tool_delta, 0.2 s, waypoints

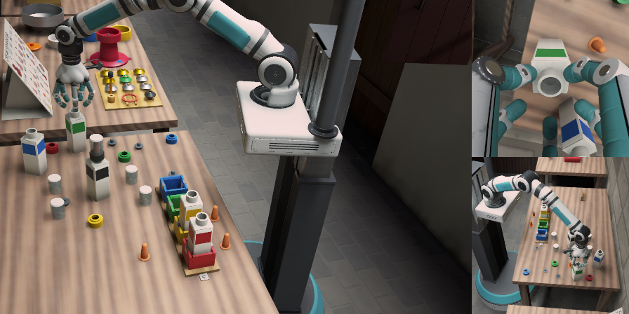R -457 899 1556, 0 100 -1, -28 -1 -96, 56, tips 0 -36 147, 34 -11 147, 21 29 147, -22 29 146, -35 -11 147. Base. Camera 1093, 6 56 82, 99 -11 0

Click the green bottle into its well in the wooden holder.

R500501503500499500501t500499500i500500500m500500500r500500501l500500500
